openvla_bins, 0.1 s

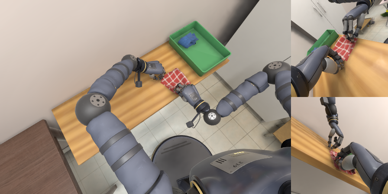R 168 -35 786, -38 -26 89, -43 -80 -41, 0, tips 16 43 123, 22 54 125, 4 52 124, -10 43 56, -22 42 51. L 72 -105 811, 21 30 93, -96 25 13, 4, tips 15 -36 124, 21 -55 126, 4 -55 125, -10 -40 66, -21 -39 59. Base. Camera 751, -1 -34 -94

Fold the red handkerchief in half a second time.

128 128 128 128 128 128 0 128 128 128 128 128 128 128 128 128 128 128 128 128 128 128 125 127 126 129 130 123 10 128 128 128 128 128 128 128 128 128 128 128 128 128 128 128 128 128 128
